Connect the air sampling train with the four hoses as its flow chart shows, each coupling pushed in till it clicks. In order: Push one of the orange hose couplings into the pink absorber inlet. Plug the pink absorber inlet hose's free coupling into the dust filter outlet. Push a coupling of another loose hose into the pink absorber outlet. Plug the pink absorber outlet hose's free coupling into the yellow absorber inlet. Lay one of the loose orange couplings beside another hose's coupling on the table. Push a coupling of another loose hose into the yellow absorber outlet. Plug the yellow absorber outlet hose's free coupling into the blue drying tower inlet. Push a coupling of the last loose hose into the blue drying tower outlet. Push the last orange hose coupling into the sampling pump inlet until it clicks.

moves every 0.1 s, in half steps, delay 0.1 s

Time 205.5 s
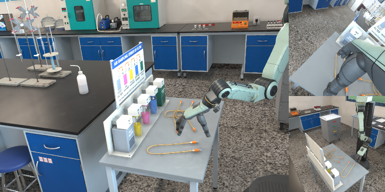C523 R544680541500600500405500530115t519487648i527625649m505626650r484626645e643646582

hold
R500496500
R500482500e500482500
R500466500e500464500
R500454500e500456500
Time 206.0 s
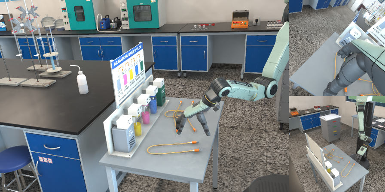C523 R544677541500600500405500530115t519487648i527625649m505626650r484626645e643644582

R502448501e498458499
R502452501e498460499
R499460502e500460500
R499462502e500460500
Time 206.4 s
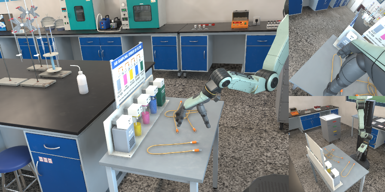C523 R544666541500600500405500530115t519487648i527625649m505626650r484626645e643635582

R500462500e500460500
R500462500e500460500
R500468500e502462501
R500484500e503474502
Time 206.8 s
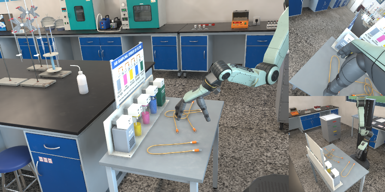C523 R544657541500600500405500530115t519487648i527625649m505626650r484626645e643626582

hold
hold
R500498500
hold
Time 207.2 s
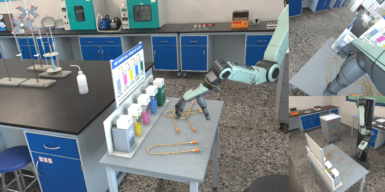C523 R544657541500600500405500530115t519487648i527625649m505626650r484626645e644623582

hold
Ri499500500m500497500
Ri497500500m500477497r500485501
Ri495500500m501444479r500454492
Ri494500499m502436451r502429461
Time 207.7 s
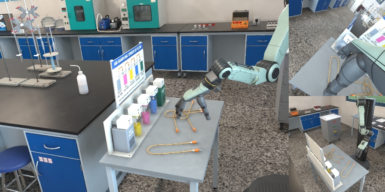C523 R544656541500600500405500530115t519487648i526625649m505617649r484622646e643623582

Rm502458448r503444442
Rm502486466r503475451
hold
Rm500500496r500499492
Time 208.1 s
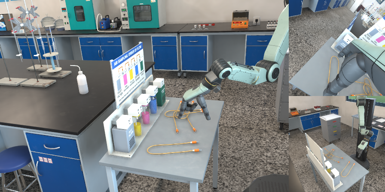C523 R544656541500600500405500530081t520487647i520620650m508553594r486548590e643623582

Rt500501500i499501500r500501495
R509506511500498497500t500504501i499497500
R519514528500494493500t500507501i500494500
R529522542501488488500t500509501i500491500
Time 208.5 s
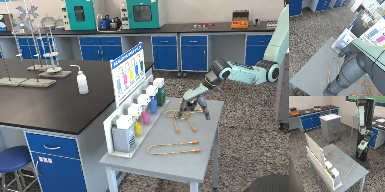C523 R545657542501600500404501529078t520489648i519619650m508553590r487549580e644623583

R536528553502486484500t500510500i500491500
R544532563502484484500t500510500i500490500
R550534568503482482500t500510500i500490497
R553536570501482481500t500510499i500490491
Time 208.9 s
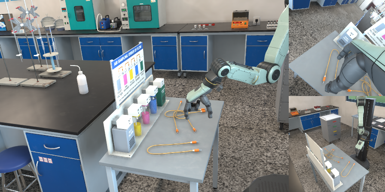C523 R553663553511599502402511519059t520501649i520607650m508553590r487549580e649628590

R555536571501482481500t500510495i501491486
R555534571501482481500t500510487i502491484
R555532571501482481500t502510482i502491490
R556532569500482483500t502508486i502491496
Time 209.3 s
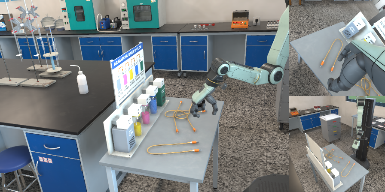C523 R566671569524597505403524505037t520516643i521592635m508553590r487549580e658633600

R559534569500482483500t501508493i501491499
R555530564500484483500t500509498i501495500
R548524556499486484500t500509499i500496500
R539520545498488489500i500498500
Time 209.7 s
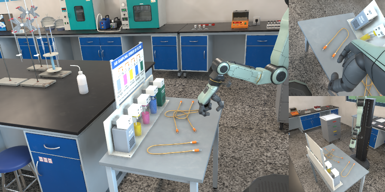C523 R579678585535593509407536492021t522527629i523581631m508553590r487549580e666637607

R531516536500490493500t500497499i500495498m500500499
R519510521502494494500t500495500i500499500m500499500
R507504507t500500501
hold
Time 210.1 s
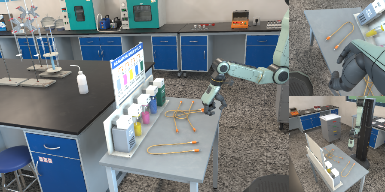C523 R586681593540591511410542485017t522529628i523578630m508553589r487549580e671638610

Rt500505500i500501500
hold
B501500502
B503500507
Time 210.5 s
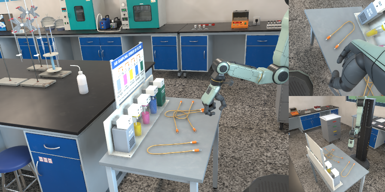C523 R586681593541591512411542485013t522533629i523579631m508552590r487549580e671638610

B506500514
B509500521
R498500499 B512500528
B515500534
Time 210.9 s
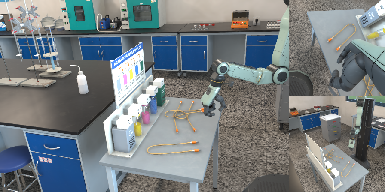C523 R585681589540591513411542482013t522534629i523579631m508552590r487549580e668638609

B517501539
B519501544
B522501548
B524501552
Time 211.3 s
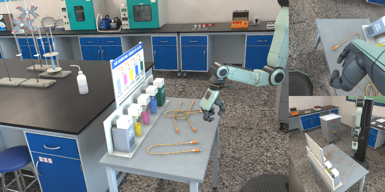C523 R580681576538591518414542471013t522534629i523579631m508552590r487549580e661638606

R498500499 B525501557
B527501560
R501500498 B528502563
B529502566
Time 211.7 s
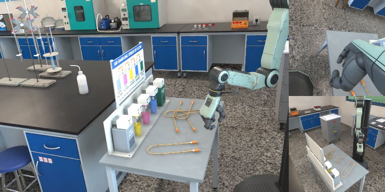C523 R577681556535591524420542457013t522534629i523579631m508552590r487549580e651638600

B529502566
B530502566
B530502566
B530502566
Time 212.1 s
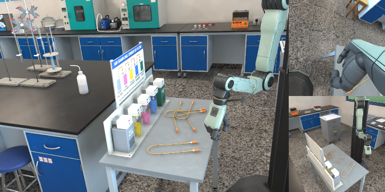C523 R577681532529591531431542441013t522534629i523579631m508552590r487549580e641638590

B529502565
B528502563
B527502560
B526502557
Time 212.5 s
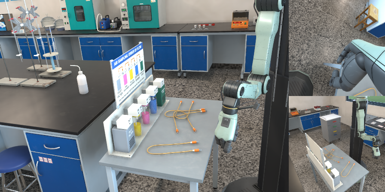C523 R583681510522591536444542428013t522534629i523579631m508552590r487549580e633638579

B524501553
B522501549
B520501546
B518501541
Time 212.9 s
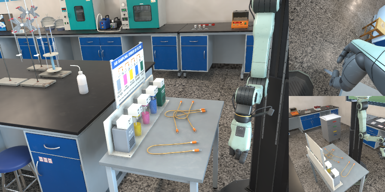C523 R590681492516591539457542420013t522534629i523579631m508552590r487549580e629638569

B516501535
B513501529
R499500502 B510501522
B507501516
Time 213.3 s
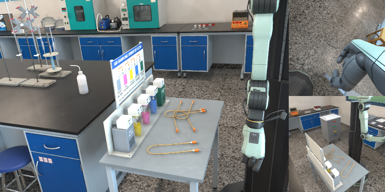C523 R597681481511591541467542416013t522534629i523579631m508552590r487549580e626638562

R499500502 B504501510
hold
hold
R498500503 B500500500
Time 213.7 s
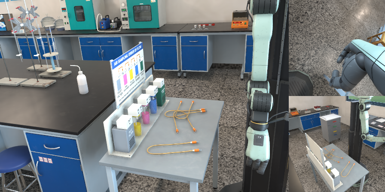C523 R599681478510591541469542415013t522534629i523579631m508552590r487549580e626638560

R484506518500498497500
R470512535497496493500
R457516550497494490500
R448520563495492489500
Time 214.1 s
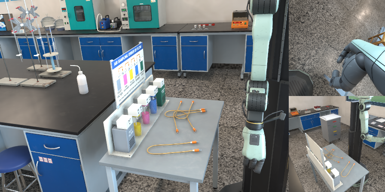C523 R595682482511591541472542414013t522534629i523579631m508552590r487549580e626638563

R442522574494490488500
R438524584494490488500
R439526586493492490500
R440526588491492491500
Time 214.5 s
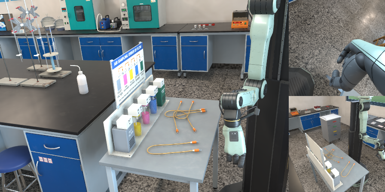C523 R583687497517591537482540410013t522534629i523579631m508552590r487549580e626639571

R445526588490492493500
R446524587490494493500
R447524588490494493500
R451524590489494495500
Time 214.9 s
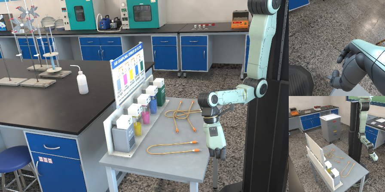C523 R570693517522593530489533406013t522534629i523579631m508552590r487549580e627640576

R454524590487494498500
R455524591487494498500
R457524592486496500500
R458524593484496501500
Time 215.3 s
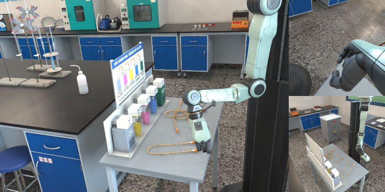C523 R559698536524595520494522403013t522534629i523579631m508552590r487549580e625640577

R460530594484496501500
R462536595484496501500
R466540586485498504500
R473546572489498505500
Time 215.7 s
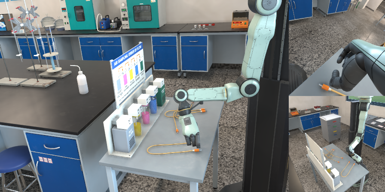C523 R550705557523597506497507400013t522534629i523579631m508552590r487549580e618639580

R485548548493498503500
R493546524
R497534508502498501500m500501500
hold
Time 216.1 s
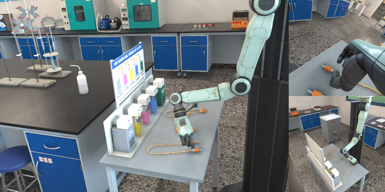C523 R546716568521598499497499400013t522534629i523579631m508552590r487549580e611637583

R500502500502500501500
hold
hold
R512506496
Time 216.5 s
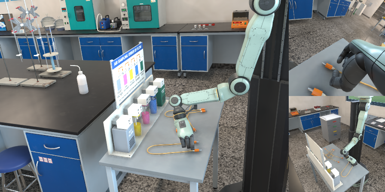C523 R546718568521598500498500400013t522534629i523579631m508553590r487549580e610637583

R531520490500498500500
R533528489
R516528494
R503522500i500499500
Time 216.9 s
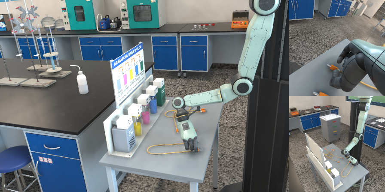C523 R551721567521598500499500400013t522534629i523579631m508553590r487549580e614638583

R497514500t501503499i501496499m500500498r500500498
Rt500501500i500498500m500499500r500499500
Rt500503499i500498499r500499500
Rt501507498i501494498m500500497r500500498
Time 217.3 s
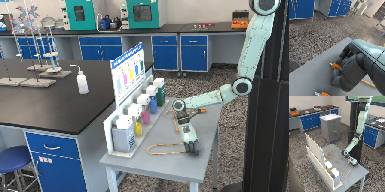C523 R551725566521598500499500400010t522535628i524577630m508552589r487549579e613638583

Rt500501500i500497500m500501500r500501500
R500502500t500501501i500497501r500500501
Rt499501501i500497501
Ri501496501m500500501
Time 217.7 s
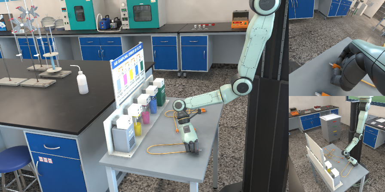C523 R551725566521598500498500400005t522538628i524573630m508553589r487549579e613638583

Rt500503500i501495500
Rt501500500i500499500
Rt501509496i501492495m500500498r500500498
Rt502518491i503484490m500500496r500500496
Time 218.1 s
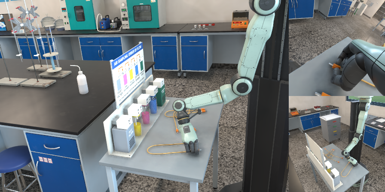C523 R551725566521598500498500400002t522540629i525570631m508552589r487548580e613638583

Rt503522487i504480487
Rt503521488m500500496r500500496
Rt502522488i504478486m500500496r500500497
Rm500500496r500500497
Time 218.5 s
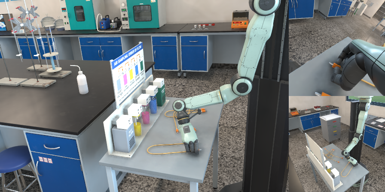C523 R551725566521598500498500400000t523543628i525569630m508553585r487548575e613638583

Rt502521488m500500496r500501497
hold
Rm500500497r500501497
Rm500500497r500501497
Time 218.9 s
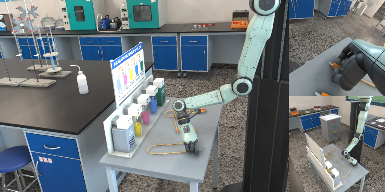C523 R551725566521598500498500400000t523543628i525569631m508553580r487549571e613638583

R500494500
R502474501m500501498r500501498
R500454503501502498500
R493450507504510498500
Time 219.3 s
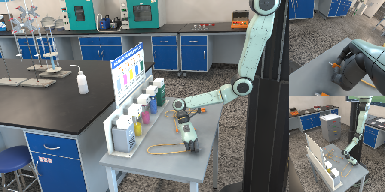C523 R551722566521598500498500400000t523543628i525569631m508553577r487550568e614638583

R486452512508522496500
R487460518509530494500
R488470521509534491500
R488476524511534491500
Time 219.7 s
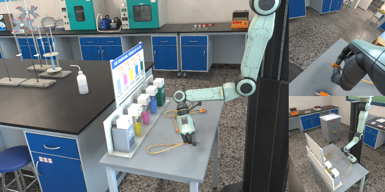C523 R549712569523597501484505401000t523543628i525569631m508554576r487551567e618639582

R487478522513534492500
R485480521510536493500
R485482521509536494500
R487484522511534495500
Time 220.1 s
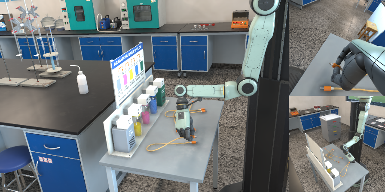C523 R546707574530595502458515410000t523543628i525569631m508554576r487551567e620639582

R488486524511534495500
R485486524511536495500
R485486524509536494500
R487486525508536496500
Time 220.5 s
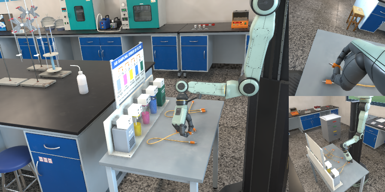C523 R543703579534594500436524427000t523543628i525569631m508554576r487551567e622639582

R487486525510534497500
R488488524510534497500
R488488524510536497500
R488488524508536496500
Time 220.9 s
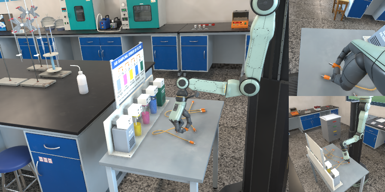C523 R540700585537593496420530448000t523543628i525569631m508554576r487551567e623639582

R490486525508536496500
R489488526510536497500
R489488526508536499500
R490488525508536499500
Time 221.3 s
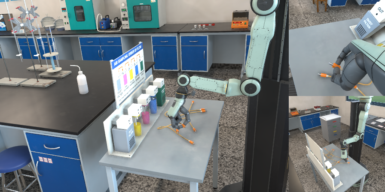C523 R538697590538592491410535475000t523543628i525569631m508554576r487551567e624640582

R490486525508536499500
R491486526508536499500
R491488526508536499500
R491488526507536500500
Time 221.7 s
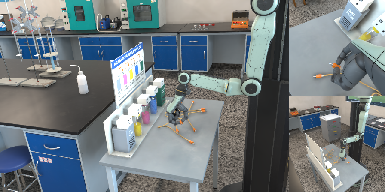C523 R536694596536592486407537504000t523543628i525569631m508554576r487551567e625640582

R491488526507536500500
R493488527507536500500
R493488524507536500500
R494488525507536500500
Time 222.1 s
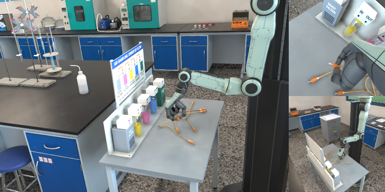C523 R533692601531593481412536531000t523543628i525569631m508554576r487551567e625640581

R494488525509536501500
R494488525508536503500
R494488525508536503500
R496488527508536503500
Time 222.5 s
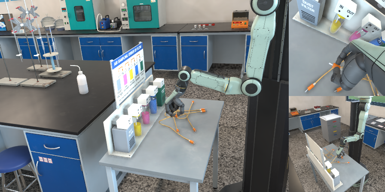C523 R532689607524595478424532557000t523543628i525569631m508554576r487551567e625640581

R496488527508536503500
R497490525508536503500
R497490525508536503500
R497490525508534503500
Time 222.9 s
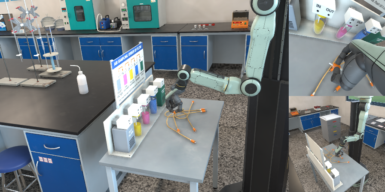C523 R530687613514596477443527577000t523543628i525569631m508554576r487551567e624640582

R497490525507534505500
R497490525508536506500
R497488525508536506500
R498490523508536506500
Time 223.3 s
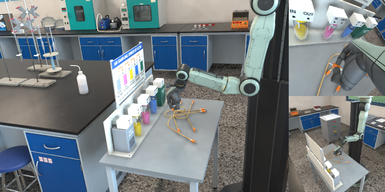C523 R529685618504598480466521592000t523543628i525569631m508554576r487551567e623639582

R497492525508536506500
R497490525508534506500
R495490524508534506500
R494492525510536507500
